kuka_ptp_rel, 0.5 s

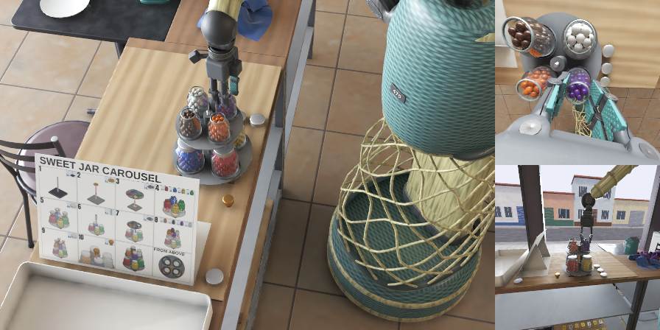R joints 157 28 16 125 -45 -47 -84, 588 -241 1053, 0 1 -100, -84 -54 -1, 38. Torso joints 628. Base. Camera 1120 879 2388, -28 -53 -80, -87 50 -3

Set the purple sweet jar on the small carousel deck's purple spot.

PTP_REL {A1 -0.22, A2 -0.09, A3 -0.06, A4 0.07, A5 -0.13, A6 0.30, A7 0.07}
GRIP(51.0)
